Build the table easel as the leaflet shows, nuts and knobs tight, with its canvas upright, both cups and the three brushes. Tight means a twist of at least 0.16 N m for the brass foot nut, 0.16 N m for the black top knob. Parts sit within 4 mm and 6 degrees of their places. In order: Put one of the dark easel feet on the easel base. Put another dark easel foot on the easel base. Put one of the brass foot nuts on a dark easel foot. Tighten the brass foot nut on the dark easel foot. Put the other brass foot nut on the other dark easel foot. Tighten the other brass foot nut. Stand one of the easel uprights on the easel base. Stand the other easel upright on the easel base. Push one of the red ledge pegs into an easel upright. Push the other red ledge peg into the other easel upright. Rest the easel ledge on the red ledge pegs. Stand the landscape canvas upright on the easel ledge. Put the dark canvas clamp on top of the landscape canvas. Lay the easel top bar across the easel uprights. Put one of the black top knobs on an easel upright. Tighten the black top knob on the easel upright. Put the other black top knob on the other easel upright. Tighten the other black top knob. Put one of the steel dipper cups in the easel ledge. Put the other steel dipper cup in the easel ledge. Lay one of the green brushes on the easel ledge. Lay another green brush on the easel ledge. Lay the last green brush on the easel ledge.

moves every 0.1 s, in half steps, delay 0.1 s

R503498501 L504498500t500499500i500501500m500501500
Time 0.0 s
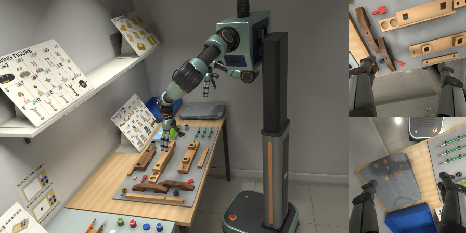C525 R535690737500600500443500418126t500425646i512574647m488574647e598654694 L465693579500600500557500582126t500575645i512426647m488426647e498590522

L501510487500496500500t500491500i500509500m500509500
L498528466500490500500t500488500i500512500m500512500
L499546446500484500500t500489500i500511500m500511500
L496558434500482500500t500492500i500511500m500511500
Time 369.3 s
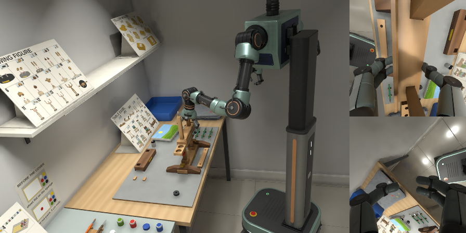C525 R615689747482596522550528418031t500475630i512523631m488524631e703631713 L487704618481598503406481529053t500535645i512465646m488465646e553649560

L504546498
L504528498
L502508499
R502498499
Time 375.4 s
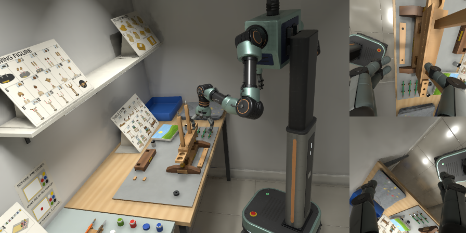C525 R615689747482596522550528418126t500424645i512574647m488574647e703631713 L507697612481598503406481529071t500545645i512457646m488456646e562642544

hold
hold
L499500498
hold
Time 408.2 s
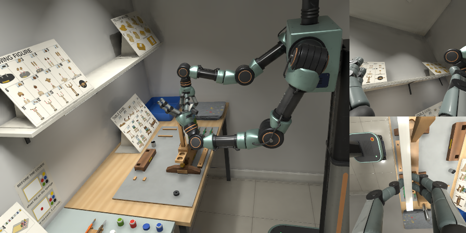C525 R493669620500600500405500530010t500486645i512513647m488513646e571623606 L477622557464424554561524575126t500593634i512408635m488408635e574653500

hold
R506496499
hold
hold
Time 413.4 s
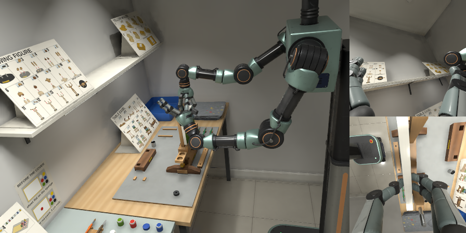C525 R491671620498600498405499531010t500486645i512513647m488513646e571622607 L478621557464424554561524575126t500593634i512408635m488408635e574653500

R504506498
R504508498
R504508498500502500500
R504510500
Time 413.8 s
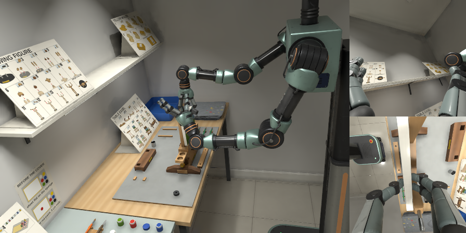C525 R491672620498600498405499531010t500486645i512513647m488513646e571622607 L478621557464424554561524575126t500593634i512408635m488408635e574653500

R504498500500500500500
hold
hold
hold
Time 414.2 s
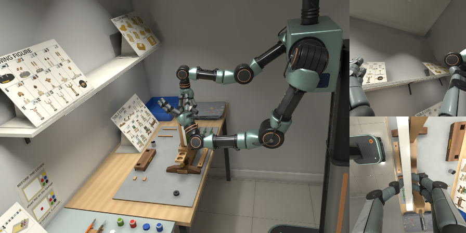C525 R491672620499600498405499532010t500486645i512513647m488513646e571622607 L478621557464424554561524575126t500593634i512408635m488408635e574653500

hold
hold
R504488498
R502478499
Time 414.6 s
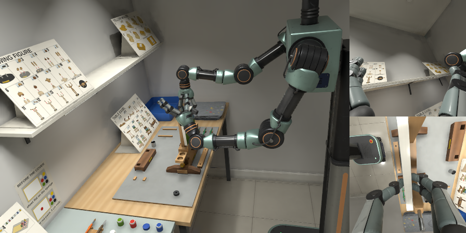C525 R491672620499600498405499532010t500486645i512513647m488513646e571622607 L478621557464424554561524575126t500593634i512408635m488408635e574653500

R503480501
hold
hold
Rt500521491i500479490
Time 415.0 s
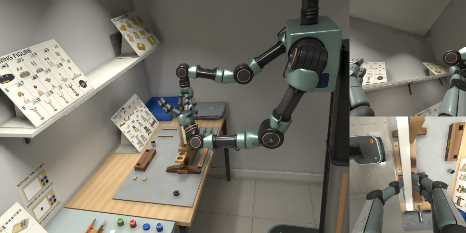C525 R491669620499600498405499532010t500486645i512513647m488513646e570622607 L478621557464424554561524575126t500593634i512408635m488408635e574653500

hold
hold
R506500498501500506500
R507502497500500511500
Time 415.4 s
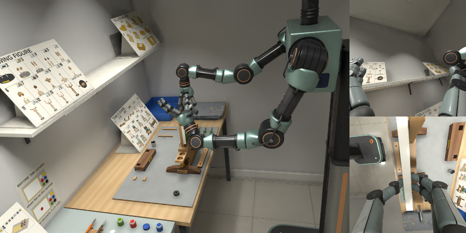C525 R491669620498600498405499532010t500486646i512513647m488513646e570622607 L478621557464424554561524575126t500593634i512408635m488408635e574653500

R504504498
R498502501
R497500503
hold
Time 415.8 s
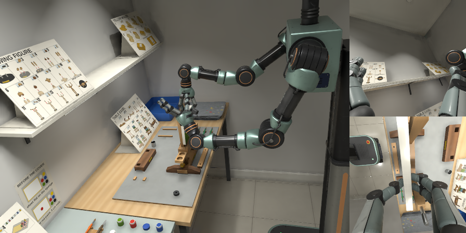C525 R491670620494600498405495532010t500486646i512513647m488513646e572625606 L478621557464424554561524575126t500593634i512408635m488408635e574653500

R500498500501500502500
hold
R504498498
R504502500
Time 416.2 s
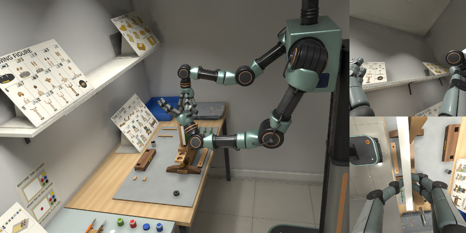C525 R491671620494600498405495532010t500486646i512513647m488513646e572625606 L478621557464424554561524575126t500593634i512408635m488408635e574653500

R504506500
R503508501
R502508499
R502508499
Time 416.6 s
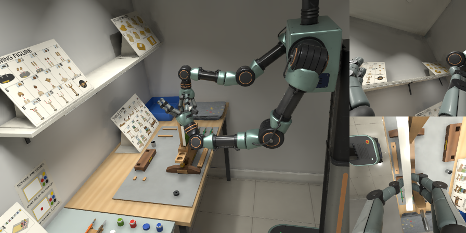C525 R491672620494600498405495532010t500486646i512513647m488513646e573625606 L478621557464424554561524575126t500593634i512408635m488408635e574653500

R502508499
R502508499500500500500
R503506501499502498500
R501508502
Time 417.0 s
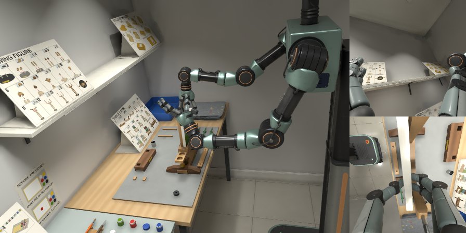C525 R491675620494600498405495532010t500486646i512513647m488513646e573625607 L478621557464424554561524575126t500593634i512408635m488408635e574653500

R501508502499500498500
R502508499
R502506499499500498500
hold
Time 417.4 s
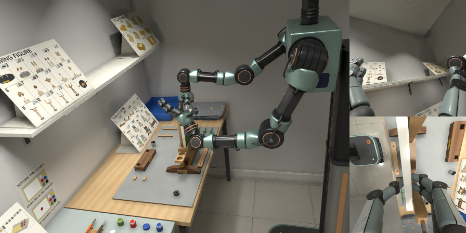C525 R490677620496600498405497532010t500486646i512513647m488513646e571624607 L478621557464424554561524575126t500593634i512408635m488408635e574653500

R504498500501500502500
hold
hold
Rt500522489m500484493
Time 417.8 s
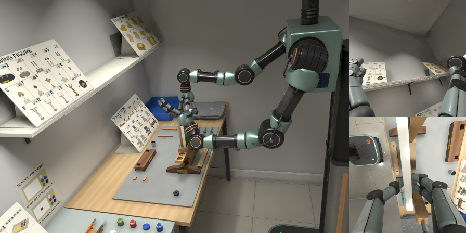C525 R491676620496600498405497532010t500486646i512513647m488513646e572624607 L478621557464424554561524575126t500593634i512408635m488408635e574653500

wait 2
Rt500515494i500486494m500489496
Rt500503499i500496499m500497499
Rt500499500i500501500m500501500
Rt500498500i500502500m500502500
Rt500497500i500503500m500503500
Rt500495500i500506500m500505500
Rt500488499i500511499m500511500
Rt500491499m500509500
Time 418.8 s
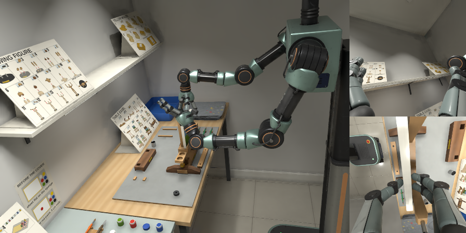C525 R491677620496600498405497532018t500482646i512516647m488517646e572624607 L478621557464424554561524575126t500593634i512408635m488408635e574653500

Rt500494500
Ri500503500
R504490498 L505498496497500499500t500491506i500505504m500506505
R504470498 L507496482490500491500t500485510i500512508m500512509
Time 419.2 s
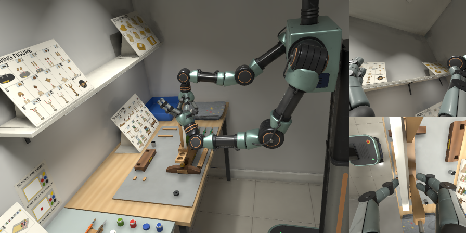C525 R491677620496600498405497532036t500473646i512526646m488526646e572624607 L478621557464424554561524575126t500593634i512408635m488408635e574653500

R503444503 L510496467480500485500t500485510m500512509
R501420513503504503500 L513496455476498480500t500487507i500513508m500513508
R502410525509508507500 L514494451473498479500t500489503i500512506m500514505
R509418546516512513500 L513494453473498479500t500491501i500511504m500514503
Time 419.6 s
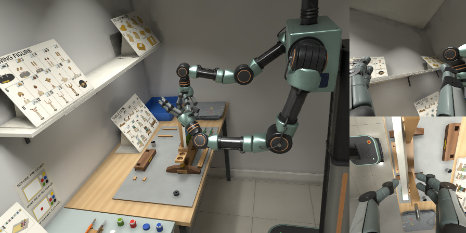C525 R490667622495600499406496533036t500473646i512526646m488526646e571623607 L479621551457435562564527572126t500578644i512419642m488420643e581656492

R522436562519514518500 L511496456473500479500t500495500i500511502m500511501
R549466568518514521500 L512496458473500479500t500499500i500512501m500513500
R574488562515510520500 L512494458473498479500i500513500m500512500
R591502554514506518500 L512494458473498479500t500496500i500512500m500512500
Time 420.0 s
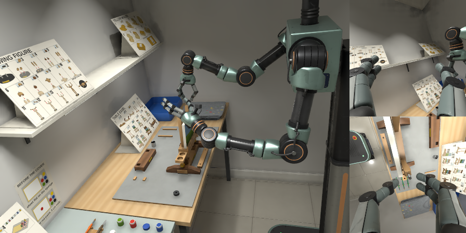C525 R494653633483598512411480540036t500473646i512526646m488526646e575629609 L481621542448456573568530567118t500569645i512433647m488436647e587656474

R595510548512504519500 L513494455473498479500t500490500i500511500m500512500
R597518543512502519500 L511494454473498477500t500489500i500510500m500505500
R594522540510502518500 L511494454474498476500t500490500i500505500m500505500
R582520534508502514500 L509494459478498479500t500491500i500505500
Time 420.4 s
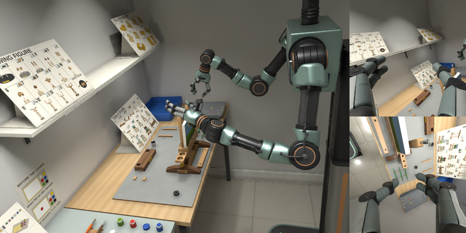C525 R516656645468592522417462540036t500473646i512526646m488526646e600648613 L483621531441484579573532561093t500560646i512449647m488450647e587646447

R564516527507500510500 L508496468480498485500t500491500
R538510516 L505496482489500490500t500499500i500504500m500503500
L502498495496500495500t500492501i500510500m500510500
L501500502t500497500i500499500m500500501
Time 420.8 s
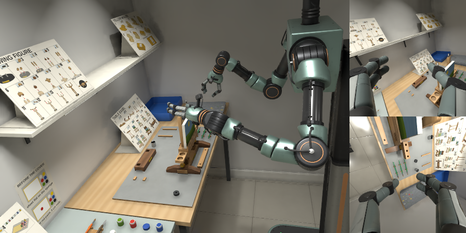C525 R527658650463589526420455539036t500473646i512526646m488526646e611653618 L484621525440498580575532558083t500552646i512452647m488452646e584637436

Lt500492500i500504500m500504500
Lt500500499i500495500m500495500
Li500497500 B501500499
B505501493
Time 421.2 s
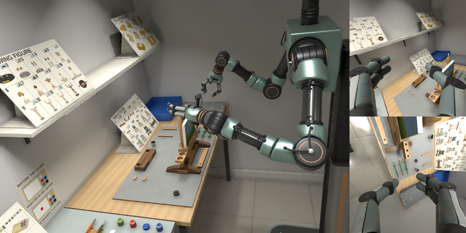C525 R526659650463589526419455539036t500473646i512526646m488526646e611652618 L483621526440499580575531558074t500547646i512455647m488456647e584637436

B514502482
B524502469
B534502457
B542503447
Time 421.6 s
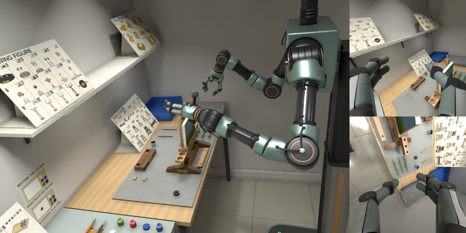C525 R528658655464589528422455543036t500473646i512526646m488526646e609652620 L480620533444498583578532554079t500549645i512452647m488452647e574638440

B549504438
B554504431
B557503426
B561503421
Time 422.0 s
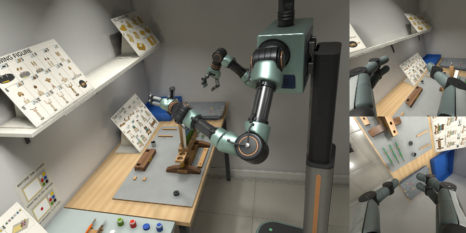C525 R530659682471589534432455558036t500473646i512526646m488526646e604652632 L457621572461499592587531537080t500549645i512452647m488452647e528638465

B561503421
B561503420
B558502425
B554502431
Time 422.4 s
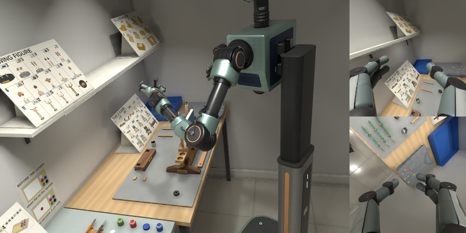C525 R540659707478589539445455571036t500473646i512526646m488526646e602652641 L446621615481499598593531518080t500549645i512452647m488452647e498638490

B547503439
B540503446
R508494492 B533503456
B524502469
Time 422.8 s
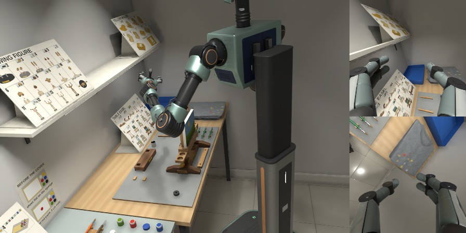C525 R553659728486589543459456580036t500473646i512526646m488526646e602653652 L444621655500499600595531501080t500549645i512452647m488452647e471637522

B514502482
hold
hold
hold
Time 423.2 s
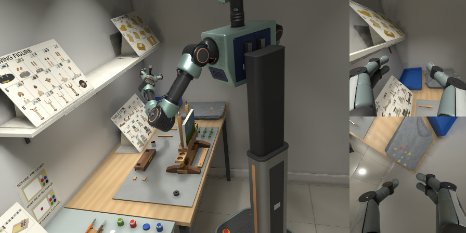C525 R558659735489589543464456582036t500473646i512526646m488526646e602653655 L445621668506499600595531495080t500549645i512452647m488452647e463637533

hold
hold
hold
hold
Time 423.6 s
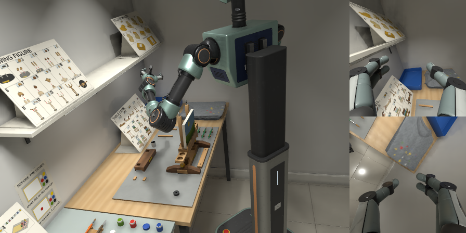C525 R559658733488589544464455582036t500473646i512526646m488526646e602652655 L445621667506499600595532495080t500549645i512452647m488452647e463637534

hold
hold
hold
L495524483487500501500
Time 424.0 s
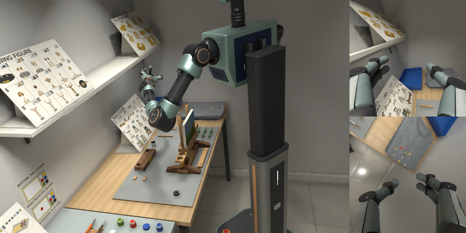C525 R558658734489589543464455582036t500473646i512526646m488526646e602652655 L445621668506499600595531495080t500549645i512452647m488452647e463637534

L484554472474498500500
L477572462468498501500
L477580456463498501500
L476582454461498501500
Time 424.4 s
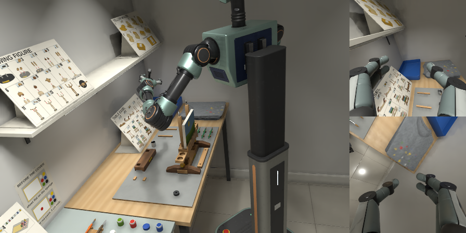C525 R558659734489589543464455582036t500473646i512526646m488526646e602652655 L441633662505517598595531490080t500549645i512452647m488452647e458627526

L477582456461498501500
L477580458461500501500
L477582458460500502500
L475582458461498501500
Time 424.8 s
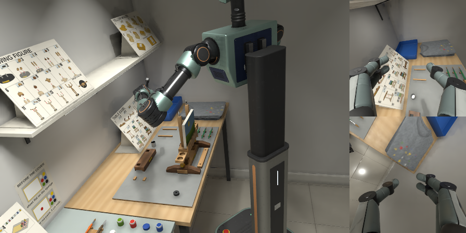C525 R558658734489589544464455582036t500473646i512526646m488526646e602652655 L436649653504540591595528484080t500549645i512452647m488452647e455622523

L475582458461498501500
L477582458461498501500
L477582458460498502500
L477580458460498502500
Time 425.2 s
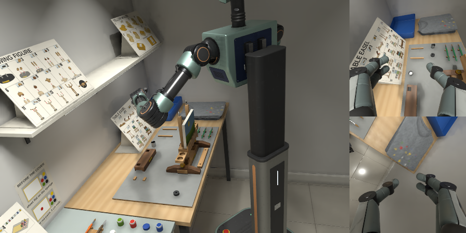C525 R558658734489589544464455582036t500473646i512526646m488526646e602652655 L431668644503564577595523477080t500549645i512452647m488452647e457626525

L475582458461498500500
L476582460461498501500
L478582459461498501500
L478582459460498502500
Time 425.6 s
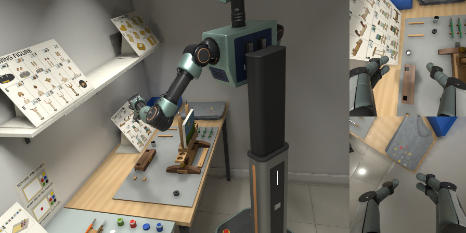C525 R558658734489589544464455582036t500473646i512526646m488526646e602652655 L425689634501585553595516473080t500549645i512452647m488452647e463637535

L476582460460498502500
L476582460461498501500
L476582460461498501500
L476584460461498501500
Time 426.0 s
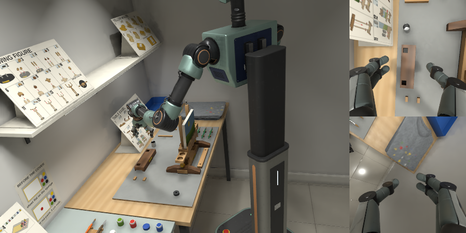C525 R558658734489589544464455582036t500473646i512526646m488526646e602652655 L420705626501595530595509471080t500549645i512452647m488452647e466643544

L477582462462498503500
L483576470468500503500
L491562480479500502500
L495534489490500502500
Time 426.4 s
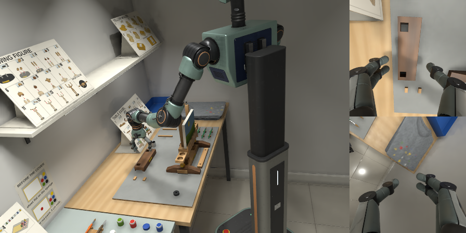C525 R558658734489589544464455582036t500473646i512526646m488526646e602652655 L415723618501600504595501470080t500549645i512452647m488452647e469647559

hold
hold
hold
hold
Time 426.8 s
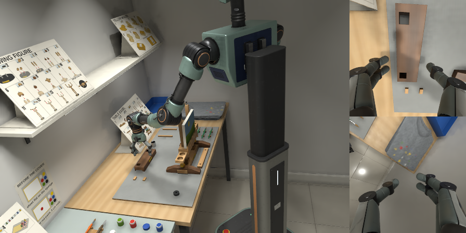C525 R558658734489589544464455582036t500473646i512526646m488526646e602652655 L414728617500600500595500470080t500549645i512452647m488452647e469647563

hold
hold
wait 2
L500498500
hold
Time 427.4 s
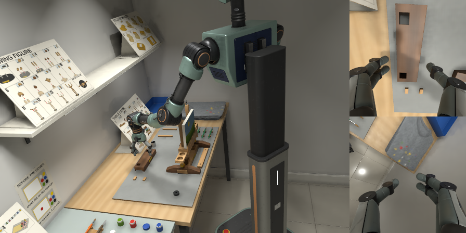C525 R558658734489589544464455582036t500473646i512526646m488526646e602652655 L414728617500600500595500470080t500549645i512452647m488452647e469647563

hold
hold
L503516497
L505534496
L505544496
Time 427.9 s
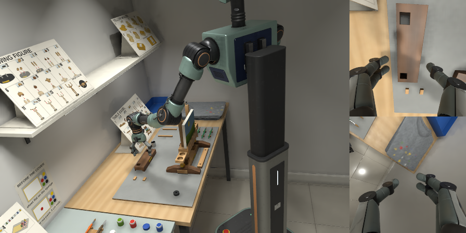C525 R558658734489589544464455582036t500473646i512526646m488526646e602652655 L414729617500600500595500470080t500549645i512452647m488452647e469647564

L501542497501500502500
L501534497
L502522499
L502510499
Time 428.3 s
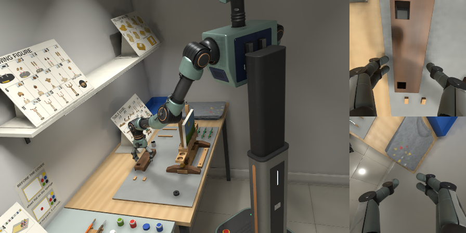C525 R558658734489589544464455582036t500473646i512526646m488526646e602652655 L414738616500600500595500470080t500549645i512452647m488452647e470647568

hold
hold
Lt500495500i500504500m500504500
Lt500487500i500512500m500512500
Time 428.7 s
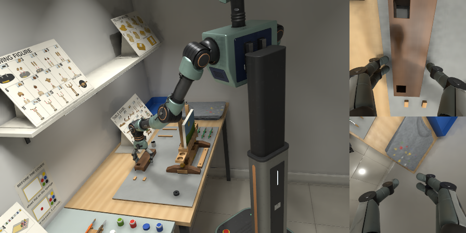C525 R558658734489589544464455582036t500473646i512526646m488526646e602652655 L414740616499600500595501470080t500549645i512452647m488452647e470647570

hold
Lt500490500i500512500m500512500
Lt500499500i500500499m500500499
Lt500490498i500506499m500506499
Lt500480496i500513498m500512498
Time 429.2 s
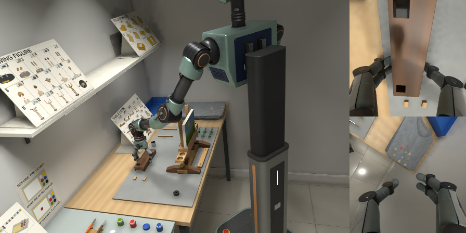C525 R558658734489589544464455582036t500473646i512526646m488526646e602652655 L414740616499600500595501470061t500540646i512462647m488462647e470647570

Lt500476494i500517497m500516497
Lt500474493i500521496m500520496
Lt500475494m500521496
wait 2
L501472497
L500444500
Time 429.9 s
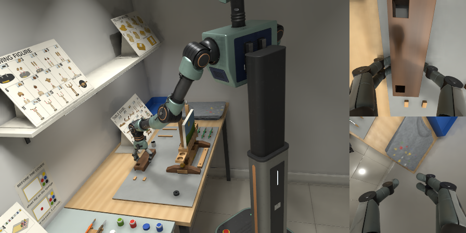C525 R558658734489589544464455582036t500473646i512526646m488526646e602652655 L414740616499600500595501470058t500537645i512462646m488462646e470647570

L499420507503502503500
L499408518508504508500
L494402531511508515500
L490402543515512520500
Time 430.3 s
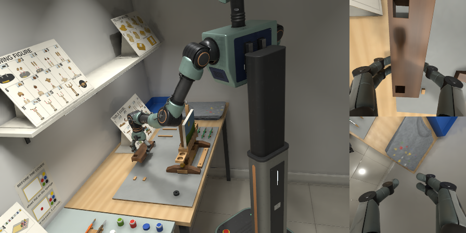C525 R558658734489589544464455582036t500473646i512526646m488526646e602652655 L413723619495600504595506468058t500537645i512462646m488462646e470648561

L488406549516514522500
L488406549516514522500
L488404549518512521500
L488406549518512521500
